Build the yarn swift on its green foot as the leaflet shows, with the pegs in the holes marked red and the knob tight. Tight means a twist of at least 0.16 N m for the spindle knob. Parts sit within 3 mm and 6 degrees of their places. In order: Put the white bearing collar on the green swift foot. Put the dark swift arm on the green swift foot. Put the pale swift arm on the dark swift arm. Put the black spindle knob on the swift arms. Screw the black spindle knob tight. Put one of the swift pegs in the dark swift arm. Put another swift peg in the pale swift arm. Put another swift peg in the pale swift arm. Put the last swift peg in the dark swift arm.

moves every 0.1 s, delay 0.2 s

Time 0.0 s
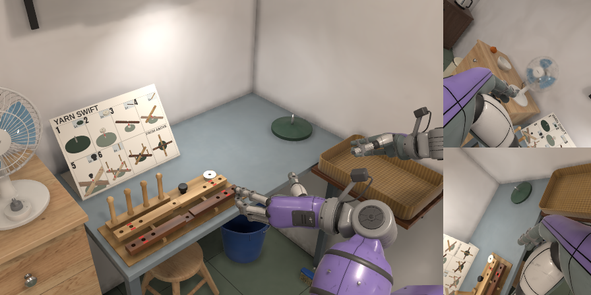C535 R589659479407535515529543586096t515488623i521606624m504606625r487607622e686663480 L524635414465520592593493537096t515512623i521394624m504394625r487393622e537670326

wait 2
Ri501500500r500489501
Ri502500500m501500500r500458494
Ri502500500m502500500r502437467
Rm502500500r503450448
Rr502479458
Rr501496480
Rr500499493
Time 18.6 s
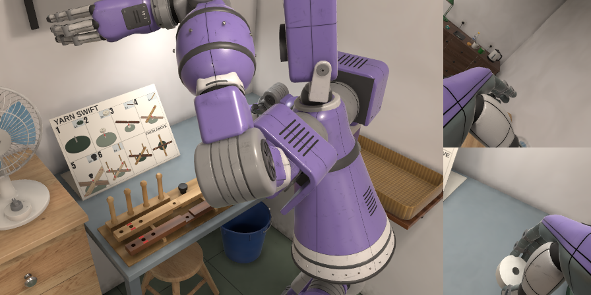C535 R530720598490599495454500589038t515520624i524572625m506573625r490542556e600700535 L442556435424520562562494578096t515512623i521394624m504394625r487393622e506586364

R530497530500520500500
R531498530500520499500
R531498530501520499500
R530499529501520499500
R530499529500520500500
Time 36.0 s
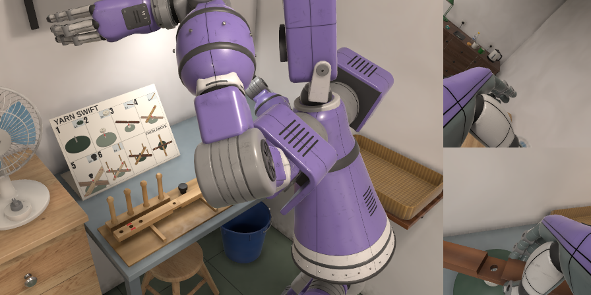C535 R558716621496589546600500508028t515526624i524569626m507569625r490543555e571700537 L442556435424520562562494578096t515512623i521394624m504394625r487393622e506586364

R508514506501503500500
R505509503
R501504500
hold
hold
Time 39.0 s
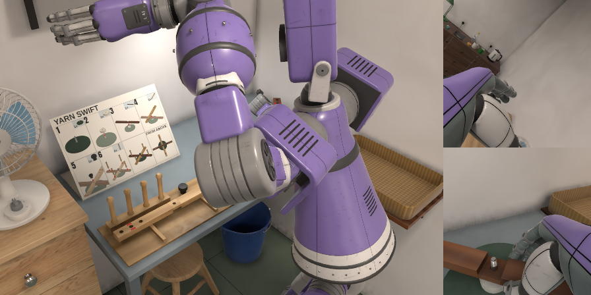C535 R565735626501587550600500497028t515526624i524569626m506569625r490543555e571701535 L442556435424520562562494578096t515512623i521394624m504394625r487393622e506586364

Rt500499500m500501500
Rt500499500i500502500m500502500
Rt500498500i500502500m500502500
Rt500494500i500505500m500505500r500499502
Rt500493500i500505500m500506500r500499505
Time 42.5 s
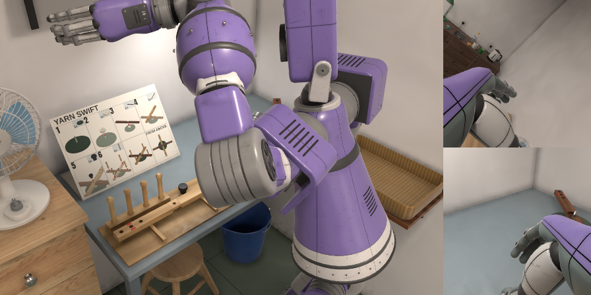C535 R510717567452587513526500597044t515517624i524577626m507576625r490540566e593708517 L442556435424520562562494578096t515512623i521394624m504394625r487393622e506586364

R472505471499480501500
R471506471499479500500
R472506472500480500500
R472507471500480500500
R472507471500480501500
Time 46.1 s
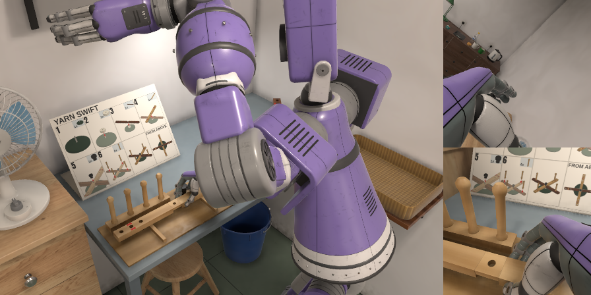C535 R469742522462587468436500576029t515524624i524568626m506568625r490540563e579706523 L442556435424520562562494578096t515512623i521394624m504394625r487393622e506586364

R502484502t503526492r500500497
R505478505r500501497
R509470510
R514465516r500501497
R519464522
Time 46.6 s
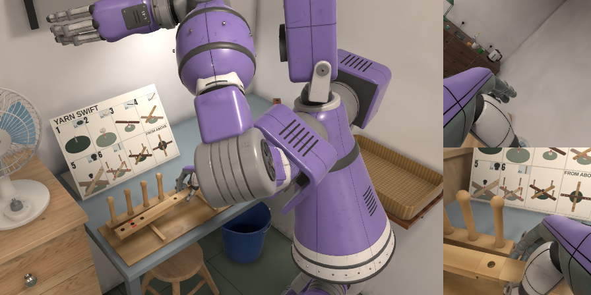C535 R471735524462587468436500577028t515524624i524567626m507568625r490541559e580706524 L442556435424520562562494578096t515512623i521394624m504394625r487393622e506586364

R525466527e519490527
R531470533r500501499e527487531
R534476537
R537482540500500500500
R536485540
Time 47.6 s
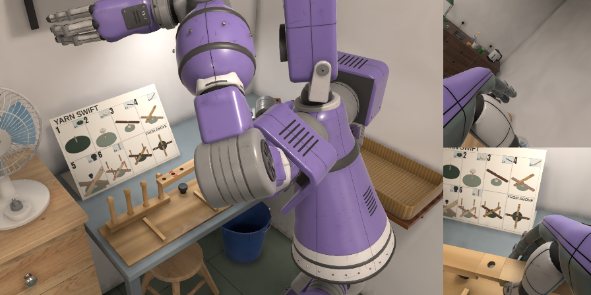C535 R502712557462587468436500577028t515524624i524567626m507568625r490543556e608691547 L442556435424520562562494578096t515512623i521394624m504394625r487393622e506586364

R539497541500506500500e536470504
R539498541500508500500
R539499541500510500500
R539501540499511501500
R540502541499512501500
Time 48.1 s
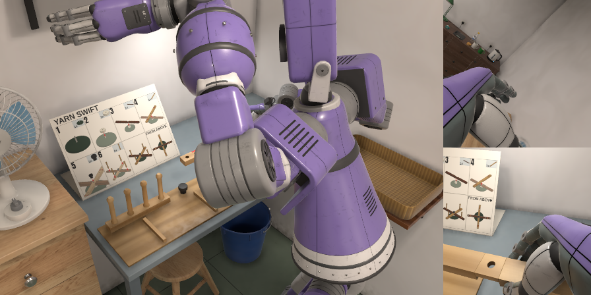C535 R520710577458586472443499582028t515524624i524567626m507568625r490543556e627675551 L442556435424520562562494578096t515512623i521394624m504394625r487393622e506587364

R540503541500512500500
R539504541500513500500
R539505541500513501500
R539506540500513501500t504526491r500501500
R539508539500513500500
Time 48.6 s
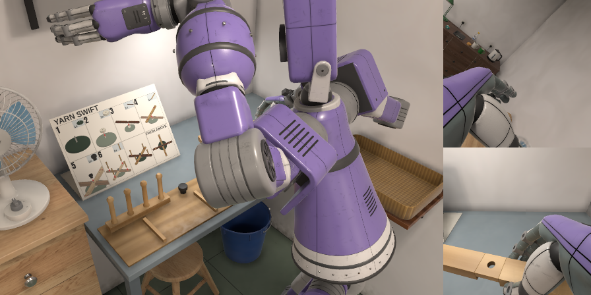C535 R542712600452585481463499593028t514524624i524567626m507568625r490543556e637670545 L442556435424520562562494578096t515512623i521394624m504394625r487393622e506587364

R538509539500513500500
R538512540499513501500
R536514539500513501500e498500503
R533518534500512501500
R529521529500511500500
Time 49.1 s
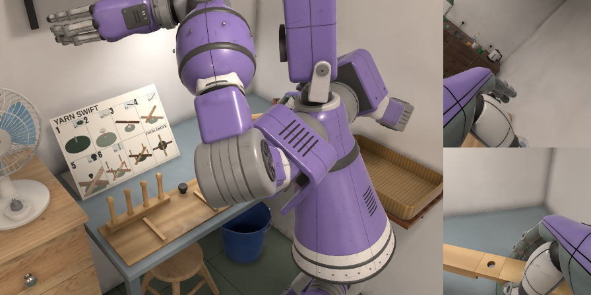C535 R562717621447585492485500599028t515525624i524568626m507568625r490543556e639671543 L442556435424520562562494578096t515512623i521394624m504394625r487393622e506587364

R521520522500509500500
R515518516500507500500
R509514509500504500500
R504509504
R501504501501501500500
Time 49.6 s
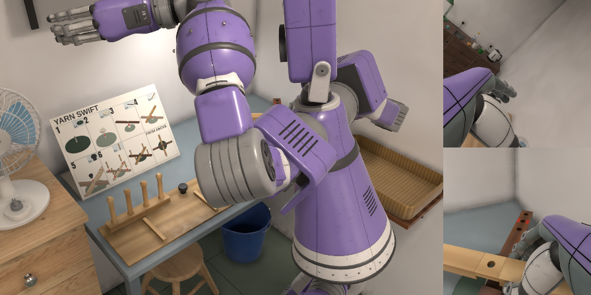C535 R573726633446584499500501600028t515525624i524568626m507568625r490543556e636673545 L442556435424520562562494578096t515512623i521394624m504394625r487393622e506587364

hold
hold
hold
R500500500500501500500
R500501499
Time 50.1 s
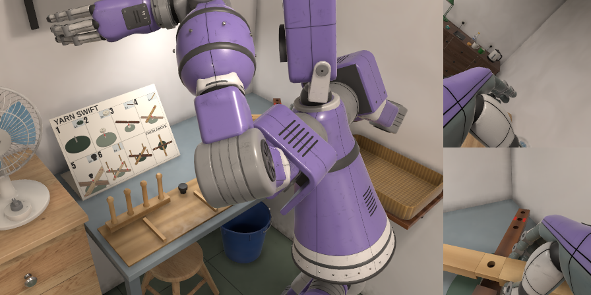C535 R575728635446584501502500600028t515525624i524568626m507568625r490543556e635674545 L442556435424520562562494578096t515512623i521394624m504394625r487393622e506587364

R499504499500502500500
R498507499
R498509500500501497500
R498508500500500496500
R499506500500500496500
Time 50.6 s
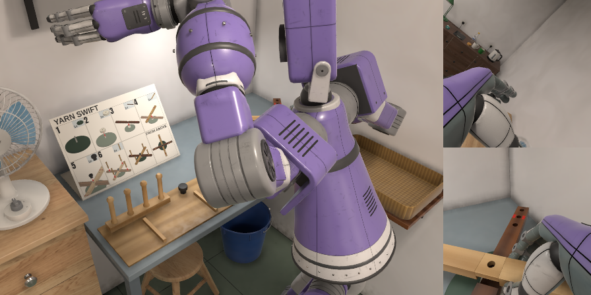C535 R574730634447585502504500600028t515525624i524568626m507568625r490543556e634675544 L442556435424520562562494578096t515512623i521394624m504394625r487393622e506587364

R499505500
R500502501500500499500
R500501502
R500500499
R500500496t505526492i498486496
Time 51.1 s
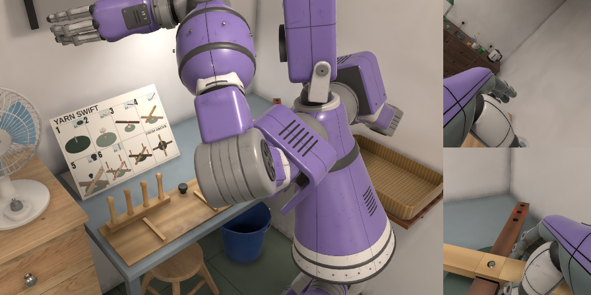C535 R574733635451587502504500600028t515525624i524568626m507568625r490543556e632676545 L442556435424520562562494578096t515512623i521394624m504394625r487393622e506587364

R502500497
R503501501
R503501503500500501500
R502501503500500502500
R502501500500501502500
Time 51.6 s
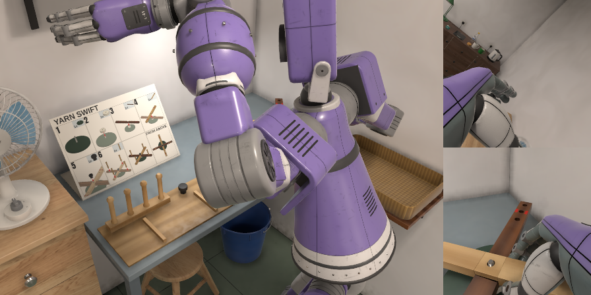C535 R574734634451587502504500600028t517524624i524568626m507568625r490544556e633677544 L442556435424520562562494578096t515512623i521394624m504394625r487393622e506587364

R501501497500501502500
R500502498500500503500
R499502501500500503500t502526492
hold
hold
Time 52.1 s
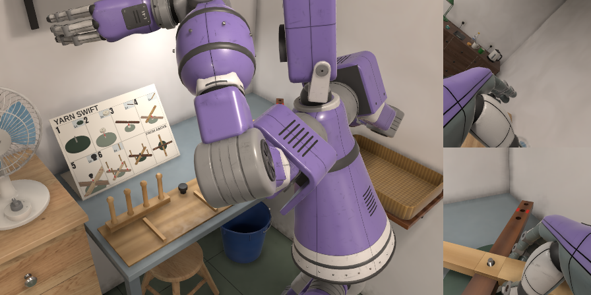C535 R575735634448585502504500600028t517524624i524568626m507567625r490544556e633677544 L442556435424520562562494578096t515512623i521394624m504394625r487393622e506587364

hold
R500501500
R500502500
R500503500
R500503500
hold
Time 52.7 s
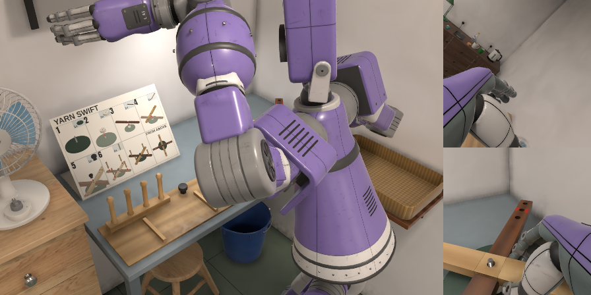C535 R574735634447585502504500600028t516524624i524568626m507567625r490544556e632677544 L442556435424520562562494578096t515512623i521394624m504394625r487393622e506587364

R500502500t501520495i498489497m499492498
Rt500507499i499496499m500497499
Rt500499500i500501500m500501500
Rt501499500
Rt501499500i500502500m500502500
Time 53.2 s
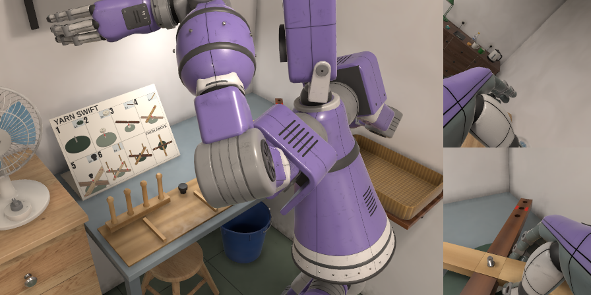C535 R574736634447585503505500600030t515523625i524568626m507568625r490544556e632678544 L442556435424520562562494578096t515512623i521394624m504394625r487393622e506587364

Rt501498500i500502500m500502500
Rt500495500i500507500m500506500r500499502
Rt499495500i500507500m500506500r500498505
Rt499497500r500499505
Rt499500500i500501500m500501500r500499505
R500497500t500499500i500501500m500502500r500499505
R499493500t500499500
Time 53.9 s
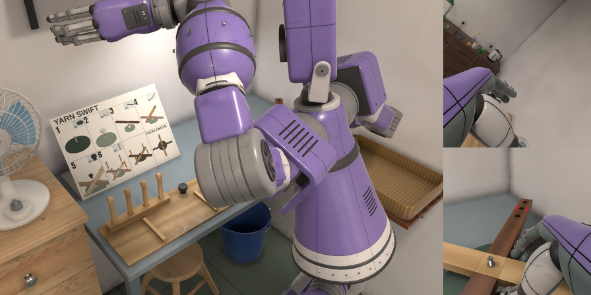C535 R574736634447585502505500600044t516517625i524576626m507576625r490542560e632678544 L442556435424520562562494578096t515512623i521394624m504394625r487393622e506587364

R497487498r500499503
R494481495500498499500
R488474490501495498500
R482471485502492498500
R474473477503490497500
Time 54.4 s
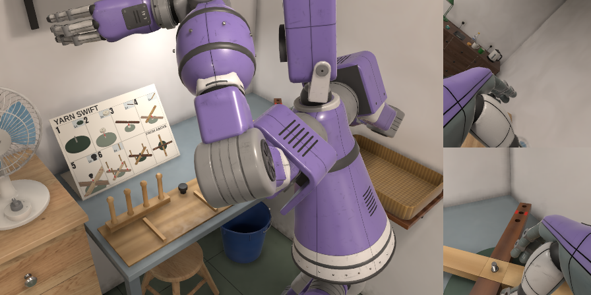C535 R573731633447585502504500600046t515516625i524577626m507577625r490540566e634676543 L442556435424520562562494578096t515512623i521394624m504394625r487393622e506587364

R467476471503487496500e506491501
R461482467504484495500e503492504
R458487465504483495500e500493507
R457492463504483495500
R456493462504483495500
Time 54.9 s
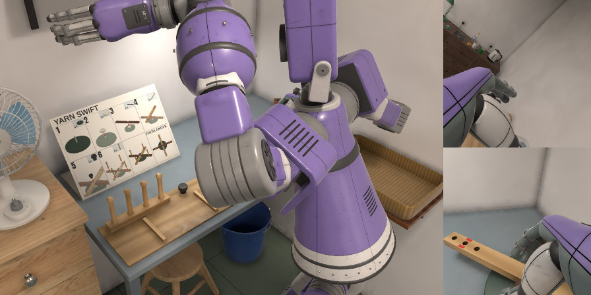C535 R559719621453588497484495599046t515516625i524577626m507578625r490540566e637672543 L442556434424520562562494578096t515512623i521394624m504394625r487393622e506586364

R456496462504482495500
R456498462504482495500
R456500463504483495500
R455501462505483495500
R455502461505482495500
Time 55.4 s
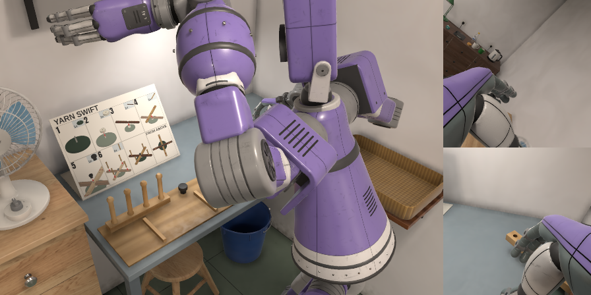C535 R540716604463592492457491590046t515516625i524577626m507578625r490540566e633672549 L442556435424520562562494578096t515512623i521394624m504394625r487393622e506586364

R457503462504483495500
R457503463504483495500
R457504463504483495500
R456505462504483495500
R456506462504483495500
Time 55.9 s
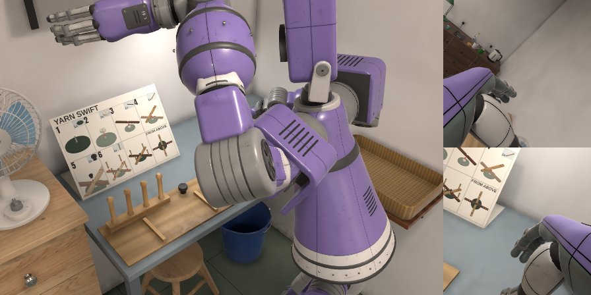C535 R515718582476597491429489570046t515516625i524577626m507578625r490540566e618677556 L442556435424520562562494578096t515512623i521394624m504394625r487393622e506586364

R457507462504483495500
R456508461505483495500
R457509461505483494500
R457510461504483494500
R459511463504484495500
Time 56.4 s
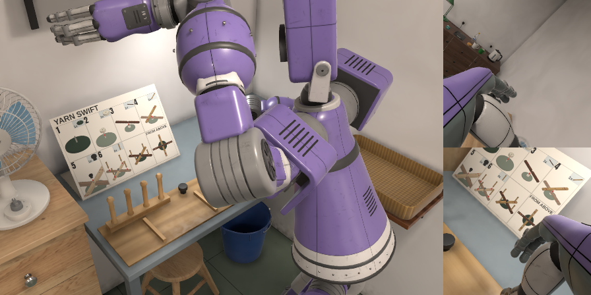C535 R493721563488599493411493545046t515516625i524577626m507578625r490540566e595687557 L442556435424520562562494578096t515512623i521394624m504394625r487393622e506586364

R461513465504486496500
R467513470503488497500
R473512476502491498500
R482510484501494499500
R489507490
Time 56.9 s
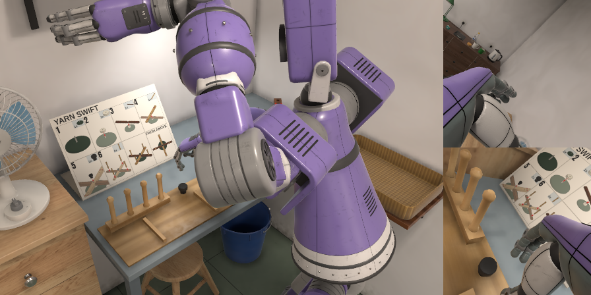C535 R475727546498600498402499521046t515516625i524577626m507578625r490540566e571691551 L442556435424520562562494578096t515512623i521394624m504394625r487393622e506586364

R495503496501499500500
hold
R500500500500500500500
R500500500
R500501500
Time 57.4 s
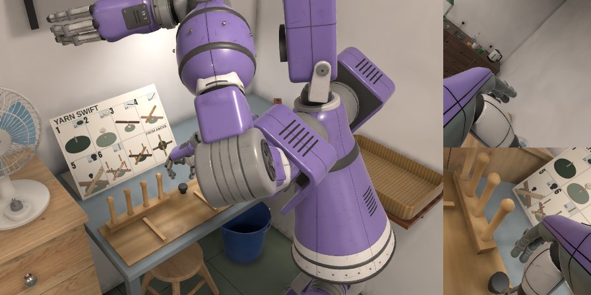C535 R468730540500600500401500514046t515516625i524577626m507578625r490540566e565691549 L442556435424520562562494578096t515512623i521394624m504394625r487393622e506586364

R500504500
R500508500
R500514500
R500519500
R500521500
R501520500t500503500i500496500m500498500
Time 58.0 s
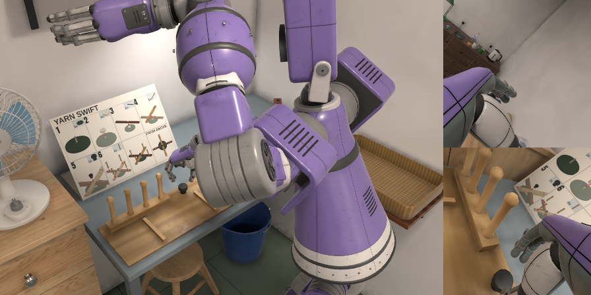C535 R468733540500600500401500514046t515516625i524577626m507578625r490540566e565692548 L442556435424520562562494578096t515512623i521394624m504394625r487393622e506586364

R501515500t500506500i500494500m500495500
R500510500i500494500
Rt500505500i500494500m500495500
R500501500500501501500t500504500i500493500m500495500
R500500500t500504500i500493500m500495500
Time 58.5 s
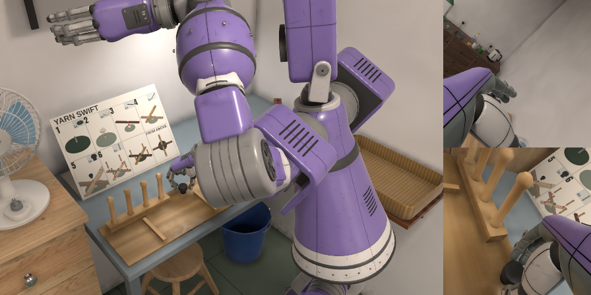C535 R468742540500600500401500514036t515521625i524571626m507573625r490540566e566694546 L442556435424520562562494578096t515512623i521394624m504394625r487393622e506586364

R500500500500500500500t500505500i500493500m500495500
Rt500500499i500499499m500495500
Rt500502500i499497499m500499500
Rt501514497i499491498m499496498r500500499
Rt502527492i498486496m499491496r500500497
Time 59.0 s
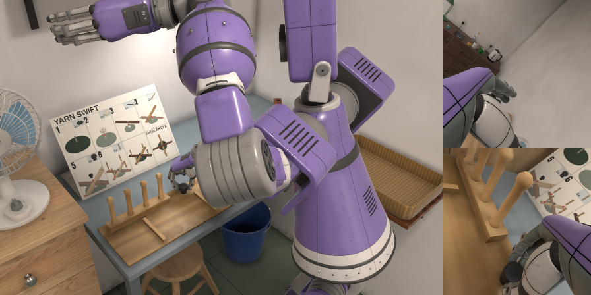C535 R468742540500600500401500514029t515522625i524566626m507566626r490540566e566694545 L442556435424520562562494578096t515512623i521394624m504394625r487393622e506586364

Rt504536487i497481494m499486494
R500497500t504534487r500500497
R501494501i497481493m500485494r500500497
R504487504i497480493
R507481508r500500497
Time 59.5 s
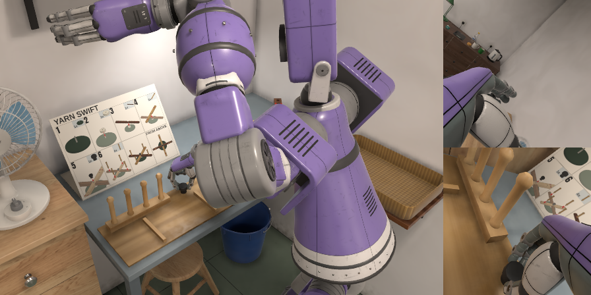C535 R468742540500600500401500514025t515526624i524565626m506566625r490540562e566694545 L442556435424520562562494578096t515512623i521394624m504394625r487393622e506586364

R513474513500499500500
R519471518r500501497
R526472525499498500500
R531474531e530481527
R535479535500498499500r500501498
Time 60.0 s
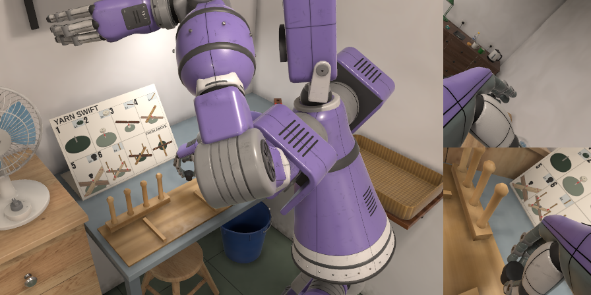C535 R474730546499600500401499513024t515526624i525564626m507566625r490541558e571691551 L442556435424520562562494578096t515512623i521394624m504394625r487393622e506586364

R537482537500498499500
R538486537500498500500
R540488539500498500500
R540490539500498500500
R540492539499498500500
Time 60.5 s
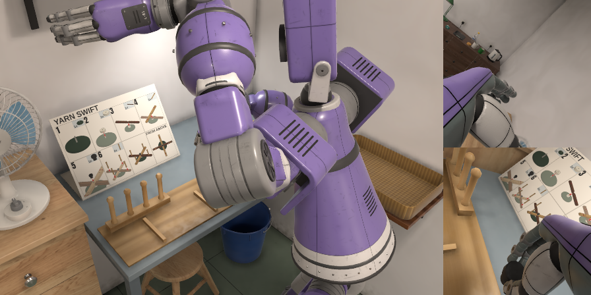C535 R493720564499600500400499509024t515526624i525564626m507566625r490542556e589681563 L442556435424520562562494578096t515512623i521394624m504394625r487393622e506587364

R539494538499498499500
R540494540500498499500
R539495539500498500500
R540496540500498500500
R540498539
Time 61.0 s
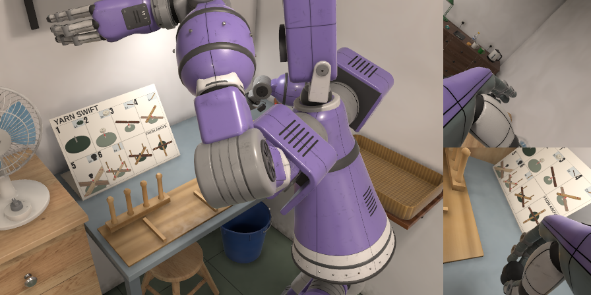C535 R513717584500600500400500506024t515526624i525564626m507566625r490542556e608666569 L442556435424520562562494578096t515512623i521394624m504394625r487393622e506587364

R540498539500499500500
R539499538500498500500t505533488r500501500
R540499539
R540501539500498499500
R540502538500498499500
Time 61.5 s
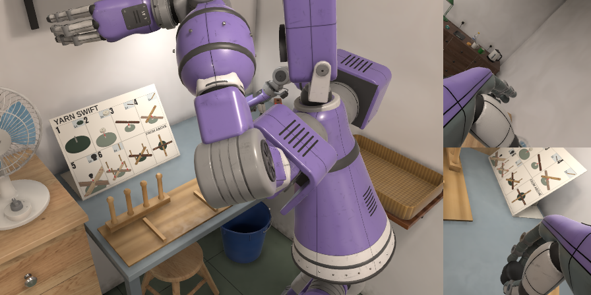C535 R534715604499600500400499502024t515526624i525564626m507566625r490543556e619653569 L442556435424520562562494578096t515512623i521394624m504394625r487393622e506587364

R540503539500498500500
R540505539500498500500
R536508535500498499500
R532511532501498499500
R525512524
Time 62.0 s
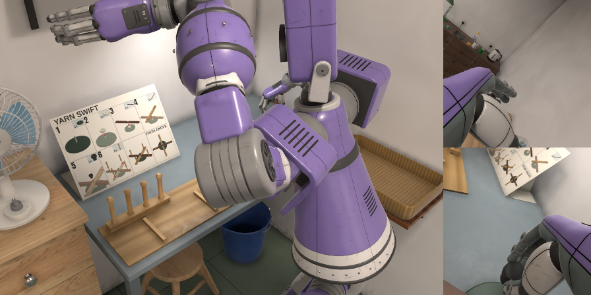C535 R554717624499600499400499499024t515526624i525564626m507566625r490543556e620653569 L442556435424520562562494578096t515512623i521394624m504394625r487393622e506587364

R518512517500499499500
R511510511
R505507506
R502504502
hold
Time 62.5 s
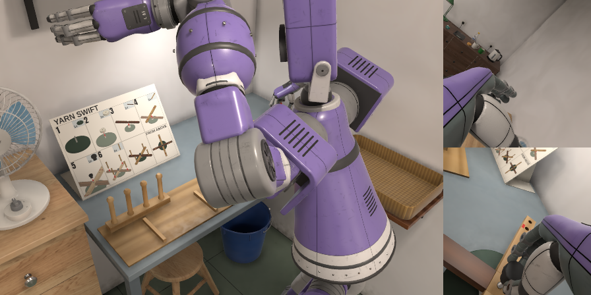C535 R564722634499600499400499497024t515526624i525564626m507566625r490543556e611659571 L442556435424520562562494578096t515512623i521394624m504394625r487393622e506586364

R500501500
hold
hold
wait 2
Re497509497
Ri496479492e494516495
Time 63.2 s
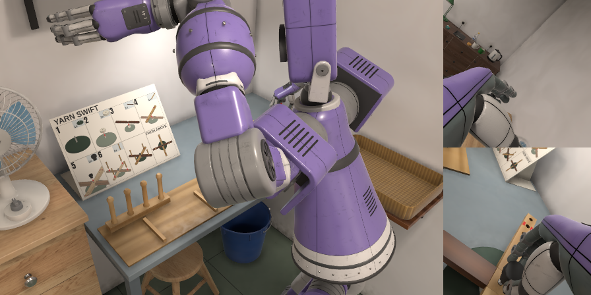C535 R565723634500600499400500497024t515526624i525565626m507566625r490543556e610659571 L442556435424520562562494578096t515512623i521394624m504394625r487393622e506586364

Re492518494
Re491515495
Re489515495
Re487514496
Re486513496
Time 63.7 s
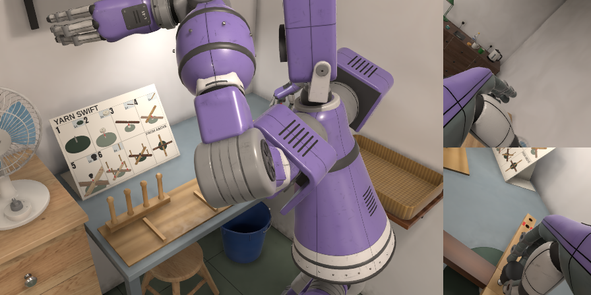C535 R565723634500600499400500497024t515526624i526564626m507566625r490543556e607666569 L442556435424520562562494578096t515512623i521394624m504394625r487393622e506586364

Re485512497
Re488509498
hold
hold
hold
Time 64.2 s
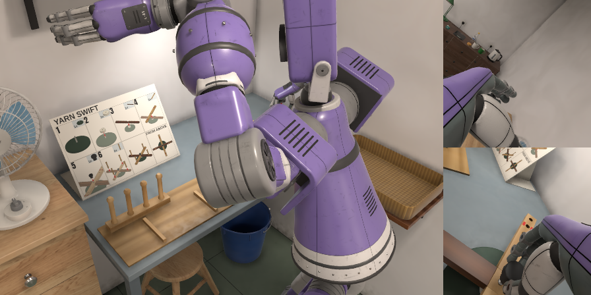C535 R565723634500600499400500498024t515526624i526564626m507566625r490543556e601672567 L442556435424520562562494578096t515512623i521394624m504394625r487393622e506586364

hold
R500502500
R500504499
R500506499501500500500t505533487
R500507500
R500507500
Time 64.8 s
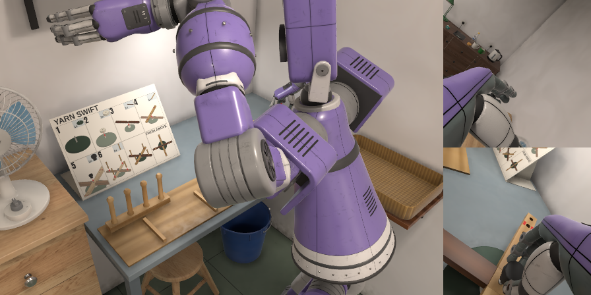C535 R565724634500600499400500498024t515526624i526564626m507566625r490543556e600673567 L442556435424520562562494578096t515512623i521394624m504394625r487393622e506586364

R499505500
R500503500
R500501500
hold
hold
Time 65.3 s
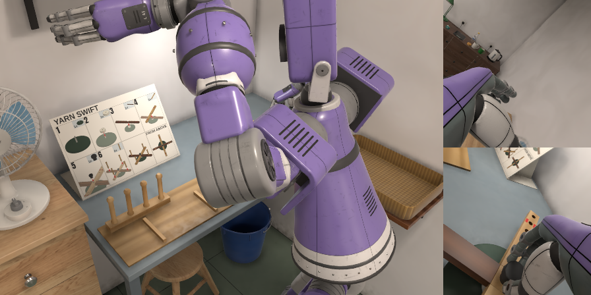C535 R565726634500600500400500498024t516525624i526564626m507566625r490543556e600673567 L442556435424520562562494578096t515512623i521394624m504394625r487393622e506586364

R500500500500505500500
R500500500500514500500
R499501501500532499500
R500501501500548499500e518535464
R500501500500557500500
R500501500500559501500
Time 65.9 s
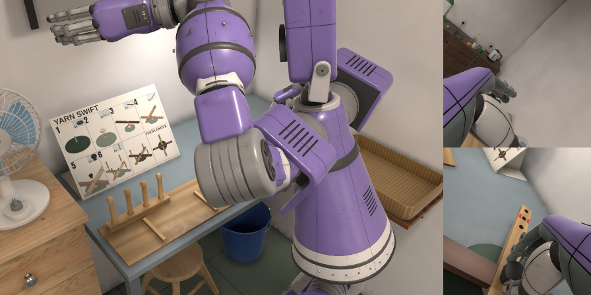C535 R565726634500600500401500511024t516525624i526564626m507566625r490543556e604678562 L442556435424520562562494578096t515512623i521394624m504394625r487393622e506586364

R500501500500559500500e486530469
R500501500501559500500
R500501500500559499500
R500501500500559499500
R500501500500559499500
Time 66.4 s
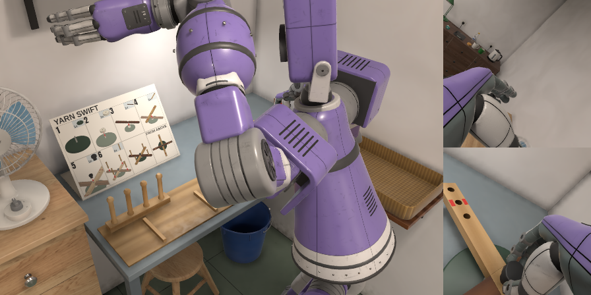C535 R565726635500600500465500594024t516525624i526564626m507565625r490543556e601695545 L442556435424520562562494578096t515512623i521394624m504394625r487393622e506586364

R500501500500558499500
R500501500499559499500
R500501500499558499500
R500501500499559499500
R499501499499555499500t503526492i496484495m499490496
